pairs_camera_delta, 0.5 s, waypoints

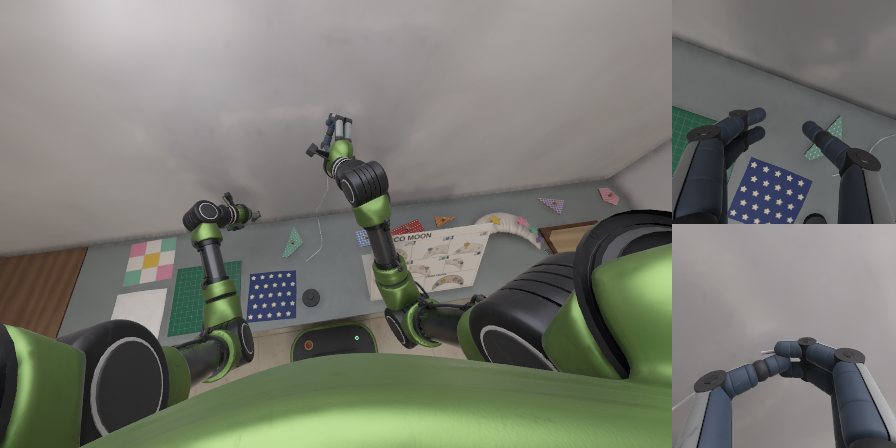R -10 -262 615, -14 -93 34, 48 -36 -80, 0, tips 0 -3 127, 12 0 129, -12 0 129. L -336 -8 903, -13 16 98, 92 -35 18, 40, tips 0 29 146, 12 -28 147, -12 -28 147. Base. Head -8 62. Camera 987, 0 -47 -88

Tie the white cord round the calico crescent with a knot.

R: position x=+0 y=+0 z=+0 grip=+1 thumb thumb_x=+0 thumb_y=+15 thumb_z=-12 index index_x=+0 index_y=-12 index_z=-8 middle middle_x=+0 middle_y=-13 middle_z=-9 | L: position x=+0 y=+0 z=+0 grip=+1 thumb thumb_x=+0 thumb_y=+0 thumb_z=+0 index index_x=+0 index_y=+1 index_z=+0 middle middle_x=+0 middle_y=+0 middle_z=+0 | base forward=-3 left=-138 turn_left=-0.1
